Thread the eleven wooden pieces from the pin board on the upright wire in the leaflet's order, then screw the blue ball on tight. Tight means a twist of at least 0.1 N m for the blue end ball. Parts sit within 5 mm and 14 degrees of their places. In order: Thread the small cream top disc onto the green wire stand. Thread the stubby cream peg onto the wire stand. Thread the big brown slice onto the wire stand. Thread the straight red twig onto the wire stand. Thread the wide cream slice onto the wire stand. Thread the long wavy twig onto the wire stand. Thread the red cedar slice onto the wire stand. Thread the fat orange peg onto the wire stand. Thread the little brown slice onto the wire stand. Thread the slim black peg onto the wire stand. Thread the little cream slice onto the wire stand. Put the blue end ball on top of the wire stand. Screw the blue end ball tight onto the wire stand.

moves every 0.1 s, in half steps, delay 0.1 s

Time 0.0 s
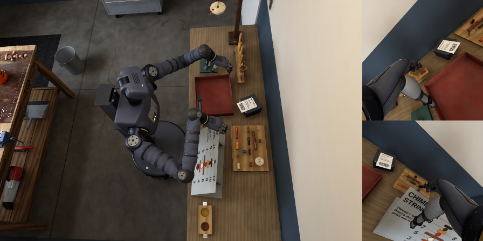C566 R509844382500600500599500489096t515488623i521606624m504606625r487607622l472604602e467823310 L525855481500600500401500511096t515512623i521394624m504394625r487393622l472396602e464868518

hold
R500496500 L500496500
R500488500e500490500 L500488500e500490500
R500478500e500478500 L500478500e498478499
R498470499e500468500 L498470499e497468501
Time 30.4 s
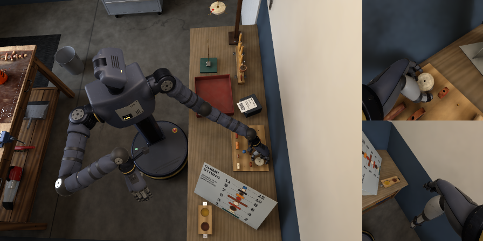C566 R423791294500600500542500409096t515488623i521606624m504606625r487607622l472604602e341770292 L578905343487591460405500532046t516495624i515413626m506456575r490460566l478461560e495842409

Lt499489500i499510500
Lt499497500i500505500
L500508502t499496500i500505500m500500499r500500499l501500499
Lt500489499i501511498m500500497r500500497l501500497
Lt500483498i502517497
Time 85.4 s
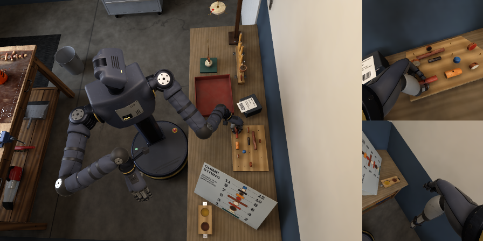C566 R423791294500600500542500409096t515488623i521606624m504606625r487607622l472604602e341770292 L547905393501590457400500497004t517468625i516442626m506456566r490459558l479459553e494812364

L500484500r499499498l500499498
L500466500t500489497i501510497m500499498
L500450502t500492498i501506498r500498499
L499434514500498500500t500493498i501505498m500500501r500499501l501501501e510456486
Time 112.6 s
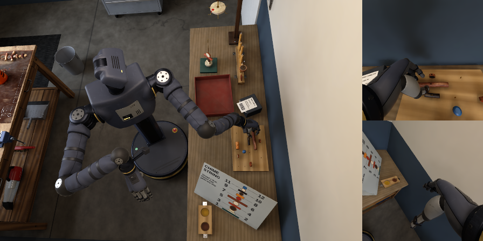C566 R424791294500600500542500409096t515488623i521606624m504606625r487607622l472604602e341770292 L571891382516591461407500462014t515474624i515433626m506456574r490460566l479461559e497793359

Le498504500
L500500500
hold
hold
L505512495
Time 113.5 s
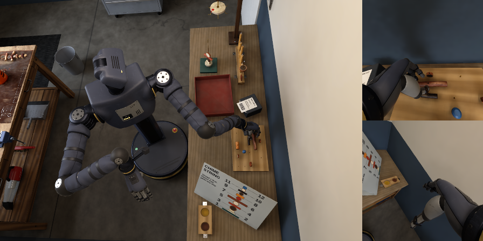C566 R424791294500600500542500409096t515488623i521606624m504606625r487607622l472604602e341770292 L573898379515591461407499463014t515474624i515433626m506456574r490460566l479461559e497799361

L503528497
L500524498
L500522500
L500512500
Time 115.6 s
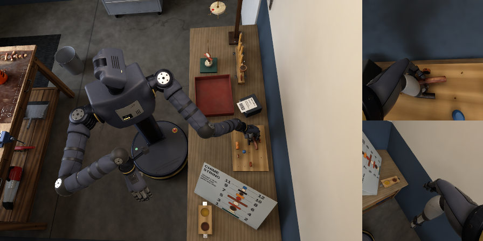C566 R423791294500600500542500409096t515488623i521606624m504606625r487607622l472604602e341770292 L574905379515591461407500463005t516468624i516440625m507456566r490459558l479460553e496805363

L500484500m500500497r499499498e503482495
L500466500t501486496i502513496l500499499e508466492
L497450505t500491498i501508498m500499498r500499499l500499499e507454487
L489438522t500493498i500507498m500499499r500499499e504446484
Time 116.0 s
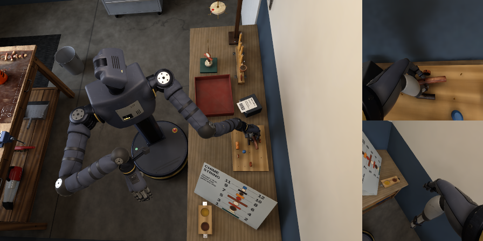C566 R424791294500600500542500409096t515488623i521606624m504606625r487607622l472604602e341770292 L574900379515591461407499463005t516468624i516440626m507455563r490458556l478459551e497799361

L478436548500496500500r500499500e507448489
L471440571500492500500t500492498i501509497m500500501e509456496
L464450582500492500500t501490497i502510496e512470503
L461456585500494500500t501488496i502512496e505492503
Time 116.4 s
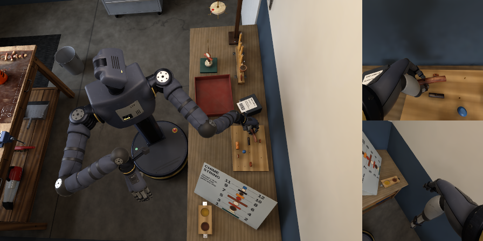C566 R424791294500600500542500409096t515488623i521606624m504606625r487607622l472604602e341770292 L569886391517591461409500460006t516469624i515440625m507455563r490457556l478458551e499789360

L461456585500494500500t501486496i502513496e501504502
L461456585500492500500t500485495i502515495m500500499e510500509
L461458587500492500500t501484495i503517494
L463456588500492500500
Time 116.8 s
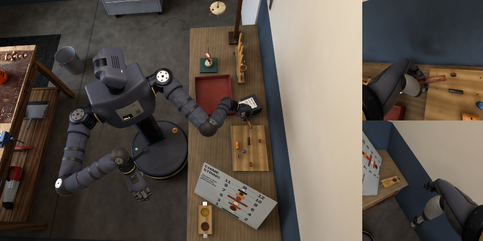C566 R424791294500600500542500409096t515488623i521606624m504606625r487607622l472604602e341770292 L560876410519591463411500454006t516468624i516440625m507455563r490457556l478458551e501789362

L463456588500492502500
L461458587498494501500t500486496i502514496r500499499e540496540
L463458588498494500500t500491498i501509498e542500547
L463456586500492500500t500493498i501507498e538504548
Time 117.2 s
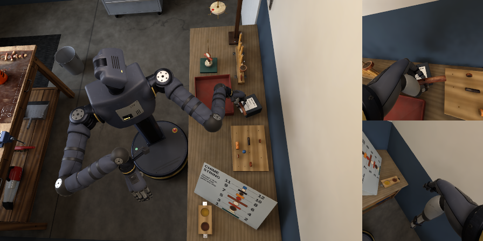C566 R424791294500600500542500409096t515488623i521606624m504606625r487607622l472604602e341770292 L551867430521591463414500450006t516468624i516440626m507455562r490457556l478458551e509789370

L461456585500492500500m500500501e537508552
L461456585500494500500r500500501l500500501e539510561
L461456587500494500500e542504567
L461456587500492500500e543492580
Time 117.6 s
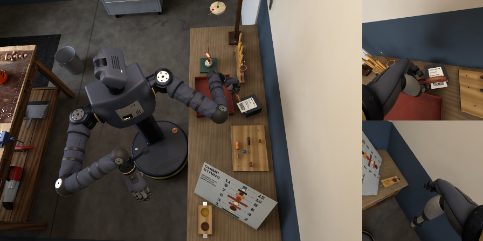C566 R424791294500600500542500409096t515488623i521606624m504606625r487607622l472604602e341770292 L543857449523591465417500445006t516468624i516439626m507455563r490457556l478458551e517790383

L463456588500492500500e540492583
L461456587500492500500
L461456587500492500500
L461456585500494500500
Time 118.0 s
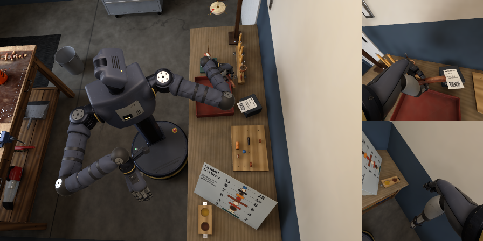C566 R424791294500600500542500409096t515488623i521606624m504606625r487607622l472604602e341770292 L535847468526591467420500439006t516468624i516439626m507455563r490457557l478458551e525790402

L461458585500494502500
L461456587500492500500
L461456587500492500500
L461458587500492500500
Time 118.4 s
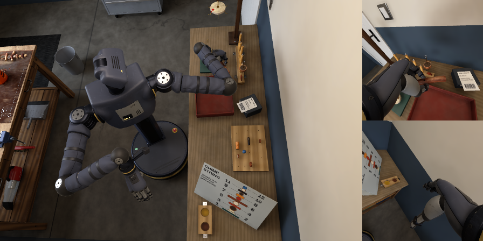C566 R424791294500600500542500409096t515488623i521606624m504606625r487607622l472604602e341770292 L526837488527591468424500435006t516468624i516439626m507455563r490457557l478458551e528789423

L461460587500492500500
L461468585500494500500
L464480582500496500500
L465490578t500492498i501509497
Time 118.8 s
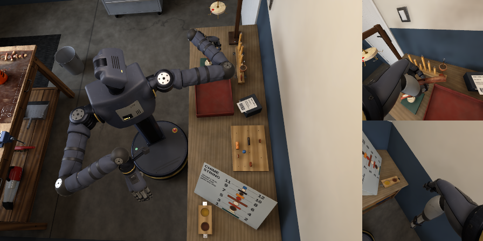C566 R424791294500600500542500409096t515488623i521606624m504606625r487607622l472604602e341770292 L518829507529591469427500432006t516468624i516439626m507455563r490457557l478458551e525784445

L465496576t500490497i501510496
L465498576t501488497i502512496
L466502574t501486496i502513496r500500499
L471502563t501485495i503515495
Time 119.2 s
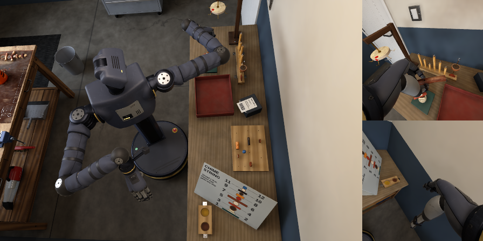C566 R424791294500600500542500409096t515488623i521606624m504606625r487607622l472604602e341770292 L510829524529591469427499431006t516468624i516440625m507455563r490457557l478458551e518776463

L479500546t501484495i503517494
L490500526
L496500509t501487496i502514495m500500499l500500499
Lt500492497i501509497
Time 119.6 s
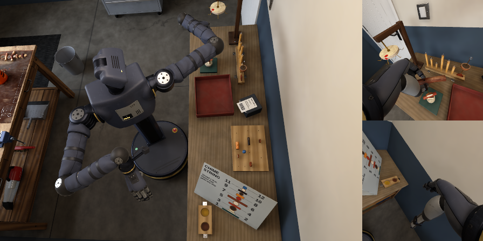C566 R424791294500600500542500409096t515488623i521606624m504606625r487607622l472604602e341770292 L506829533529591469427500431005t516467624i516440625m507455563r490457556l478458551e514774469

Lt500493498i501507498
Lm500500501l501500501
L500504500
L500510500r499500501
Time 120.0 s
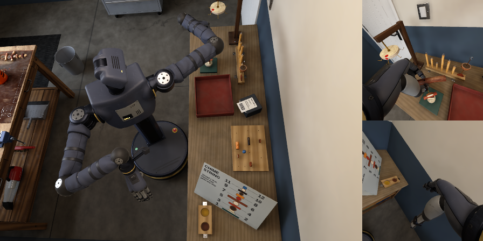C566 R424791294500600500542500409096t515488623i521606624m504606625r487607622l472604602e341770292 L506829533529591469427500431006t516468624i516440625m507455563r490457556l478458551e514774469

L500512498
L500512498
L498510500
L498510500
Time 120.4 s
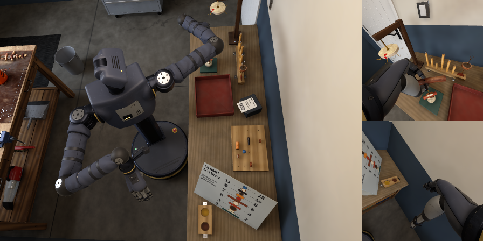C566 R424791294500600500542500409096t515488623i521606624m504606625r487607622l472604602e341770292 L506832533529591469428500431006t516468624i516440625m507455563r489457557l478458552e514774469

L500510500
hold
hold
hold
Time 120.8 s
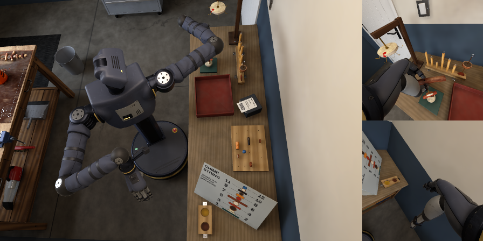C566 R424791294500600500542500409096t515488623i521606624m504606625r487607622l472604602e341770292 L506833533529591469427500431006t515468624i516440625m507455563r489457557l478458552e514775470

L500510500
L500522500
L500536500
L500550502
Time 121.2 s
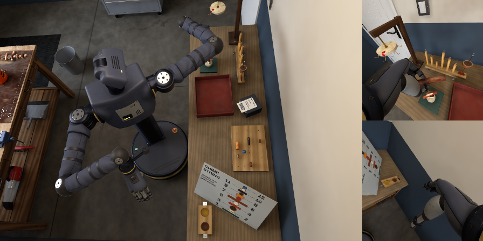C566 R424791294500600500542500409096t515488623i521606624m504606625r487607622l472604602e341770292 L506837533529591469427500431006t515468624i516440625m507455563r489457557l478458552e513775470

L500564500
L500576500
L500578500t502491498i501508498
L500574500t502490497i501510497r500500499
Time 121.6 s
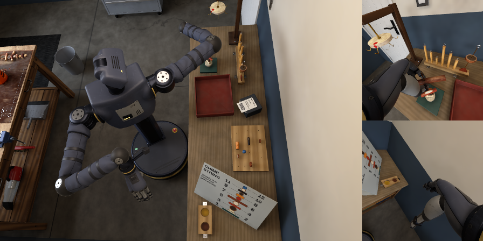C566 R424791294500600500542500409096t515488623i521606624m504606625r487607622l472604602e341770292 L506852533529590469427500431006t515468624i516440625m507455563r489457557l478458552e509777475

L500564500t502488496i501511496l500500499
L500552500t501486496i502513496
L500538500t501485495i502514495m500500499
L500524500t501488496i502511496
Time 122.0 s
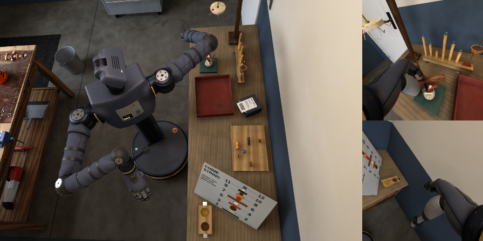C566 R424791294500600500542500409096t515488623i521606624m504606625r487607622l472604602e341770292 L506865533529590469427500431005t516468624i516440625m507455563r490457556l478458551e506779479

L498512500t500496499i500504499m499500500
Lt500501500i500499500m500500501
Lt500502500i500498500
Lt500503500i500497500
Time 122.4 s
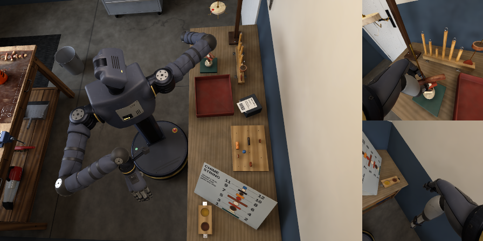C566 R424791294500600500542500409096t515488623i521606624m504606625r487607622l472604602e341770292 L506867533529591469427500431008t516469624i515438626m507455563r490457556l478458551e505780479

Lt500504500i500496500
Lt500505500i500494500m500501505r500502504l501502504
L500500500t499503500m499500504r500501504l500501503
Lt499502500m499501506r500502507l501502505
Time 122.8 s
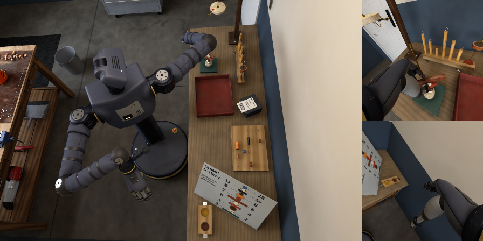C566 R424791294500600500542500409096t515488623i521606624m504606625r487607622l472604602e341770292 L506868533529591469427500431015t516474624i516433625m507456566r490458558l478460553e505780479

Lm500499504l500500503
Lm500500502r500499503l500500503
Lm500500502r500500502l500500502
Lm500500502r500500502
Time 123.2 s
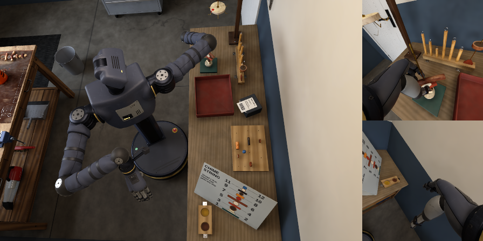C566 R424791294500600500542500409096t515488623i521606624m504606625r487607622l472604602e341770292 L506868533529591469427500431017t515475624i516431625m506456571r490459564l478460558e505780479

Lm500500502l501500501
Lm500500502r500501501l501500501
L498496501
L491484510m500501501
L481474520l500501501
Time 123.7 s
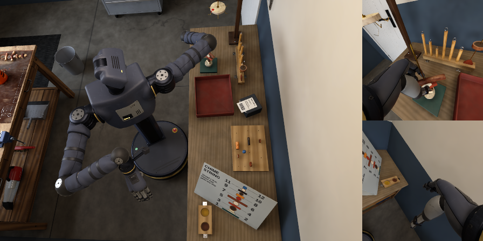C566 R424791294500600500542500409096t515488623i521606624m504606625r487607622l472604602e341770292 L505866534529591469427500431017t515475624i516431625m506456574r490460566l479460559e505780480

L462476540
L442482554t500497500i500503500
L424486542i500504499
L417486513t500498500i500502500
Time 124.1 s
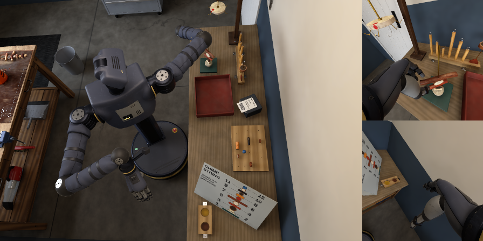C566 R424791294500600500542500409096t515488623i521606624m504606625r487607622l472604602e341770292 L493862543529591469427500431013t515473624i516433625m506457574r490460566l478461560e496780488

L419484470t500497499i500504499
L432482432t501491498i501510498m500500497r500499498l501499498
L468480410500504500500t500499500i500501500m500500501r500499500l501500500e529484480
L507480403500508500500t500495499i500505499m500500499r500500499l500500499
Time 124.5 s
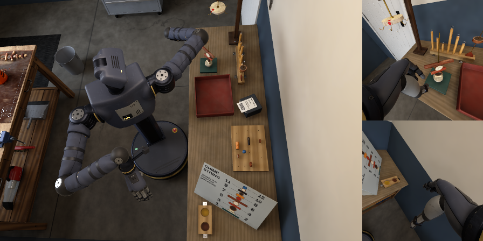C566 R423791294500600500542500409096t515488623i521606624m504606625r487607622l472604602e341770292 L480858531529591470427500432004t516467623i516440624m506457572r490460565l479461559e497778487

L544484410498510500500t499505501i499494501m500500502r500500501l500500501
L571486418498510501500
L580488422498510501500
L578488422500510500500t500502501
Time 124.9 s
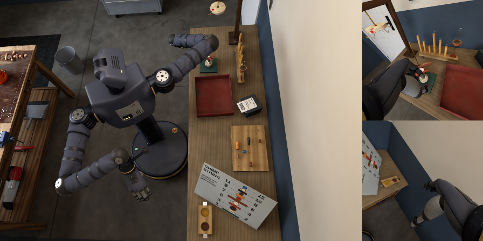C566 R424791294500600500542500409096t515488623i521606624m504606625r487607622l472604602e341770292 L492854512526591467422499437011t515472624i515435625m507457574r490460566l479461560e512778471

L575488419500512500500
L573488419498512500500
L571492416499510498500
L570494414499510498500
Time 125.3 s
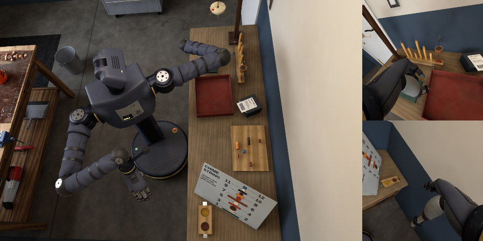C566 R424791294500600500542500409096t515488623i521606624m504606625r487607622l472604602e341770292 L509852494523591465418500443012t515472625i515434625m507457574r490460566l479461560e524780448

L566496413498510500500
L564498412500510500500
L562500410500510500500
L561500410500510500500
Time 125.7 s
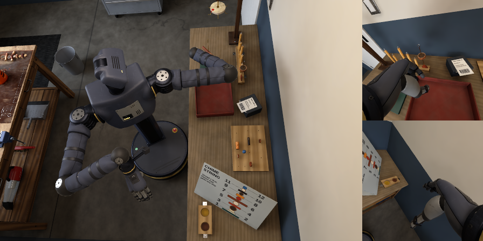C566 R424791294500600500542500409096t515488623i521606624m504606625r487607622l472604602e341770292 L523852474520591464413500450012t515472625i515434625m507457574r490460566l479461560e529779422

L561500410500510500500
L561500410499510498500
L561500410499510498500
L561500410500510500500
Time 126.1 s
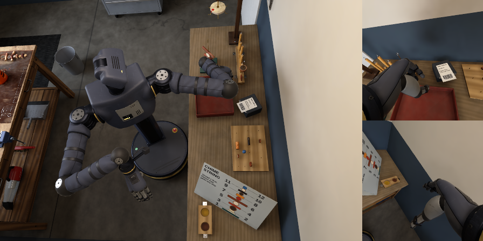C566 R424791294500600500542500409096t515488623i521606624m504606625r487607622l472604602e341770292 L537852454518591462410500457012t515472625i515434625m507457574r490460566l479461560e525775398

L561500410500510500500
L561500410500510500500
L561500410500510500500
L562498410500510500500e461470439
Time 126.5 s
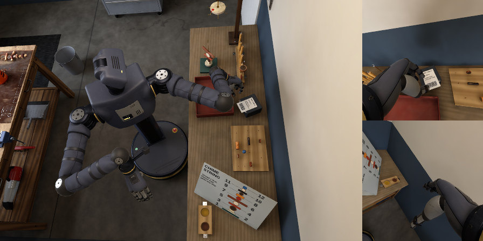C566 R424791294500600500542500409096t515488623i521606624m504606625r487607622l472604602e341770292 L550852433515591460407500464012t515472625i515434625m507457574r490460566l479461560e517769380

L561500410500510500500
L557504409500510500500
L551510405500510498500e464488454
L542516401500510498500e466494461
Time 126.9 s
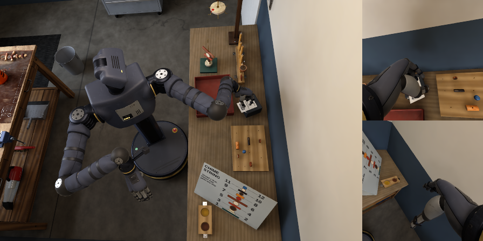C566 R424791294500600500542500409096t515488623i521606624m504606625r487607622l472604602e341770292 L563853412512591459404500472012t515472625i515434625m507457574r490460566l479461560e508765369

L532524401500510500500e464504461
L520534400500510500500e466516463
L509540401500510500500e467520465
L500546403500510500500e465526465
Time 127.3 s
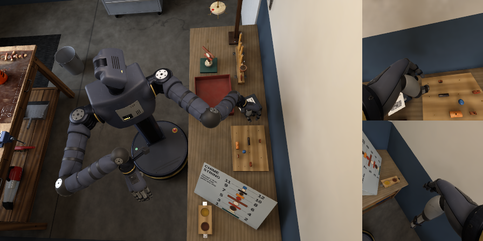C566 R424791294500600500542500409096t515488623i521606624m504606625r487607622l472604602e341770292 L568860390508591459402499479012t515472625i515434625m507457574r490460566l479461560e501767361

L492552404500510498500e465536467
L488552405500510498500
L487552407500510500500
L489554407500510500500
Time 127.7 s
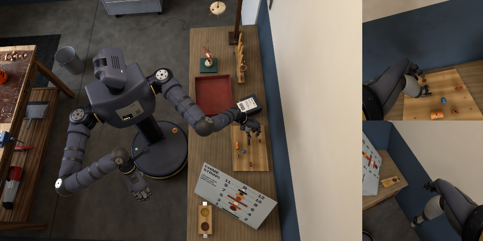C566 R424791294500600500542500409096t515488623i521606624m504606625r487607622l472604602e341770292 L565872368505591458401500487012t515472625i515434625m507457574r490460566l479461560e493775354

L489554407500510500500e473540483
L489554409500510500500e478536489
L492552422500508500500
L492550438500508500500
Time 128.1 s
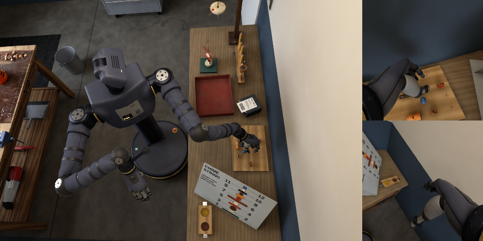C566 R424791294500600500542500409096t515488623i521606624m504606625r487607622l472604602e341770292 L563884349502591458400499495012t515472625i515434625m507457574r490460566l479461560e487784351

L494540464
L498528483
L499518494
L500510498
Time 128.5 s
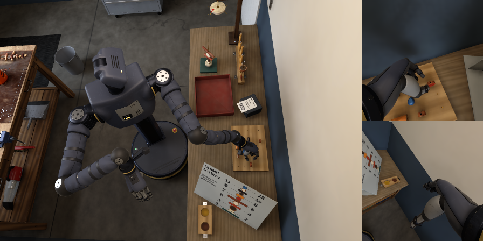C566 R424791294500600500542500409096t515488623i521606624m504606625r487607622l472604602e341770292 L562891343501591458400499497012t515472625i515434625m507457574r490460566l479461560e486790351

L500504500
hold
hold
hold
L502516490500498500500
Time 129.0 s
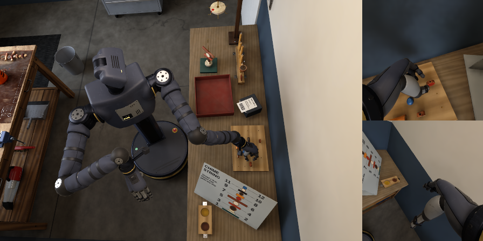C566 R424791294500600500542500409096t515488623i521606624m504606625r487607622l472604602e341770292 L562892343501591458400500497012t515472625i515434625m507457574r490460566l479461560e486791351

L507532479500496498500
L507538479
L506536485500498500500e506530510
L503532495e506526510
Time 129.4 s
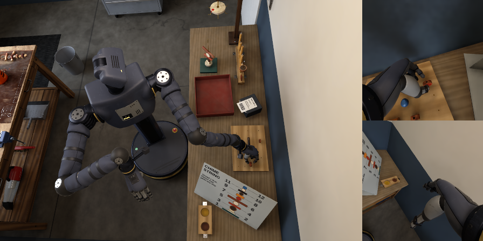C566 R424791294500600500542500409096t515488623i521606624m504606625r487607622l472604602e341770292 L563898339502591458400500495012t515472625i515434625m507457574r490460566l479461560e486798353

L500526498e502526509
L500514500e501516506
L500506502e500506502
Le500502500
